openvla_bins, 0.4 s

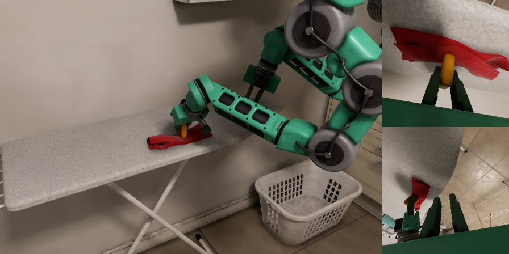R 192 -63 1096, -34 84 42, 91 40 -6, 20. L -37 4 1130, -29 44 85, -88 22 -42, 21. Base. Camera 1453, 0 -88 -47

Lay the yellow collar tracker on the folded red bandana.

128 128 128 128 128 128 48 128 129 129 128 128 128 38 128 128 128
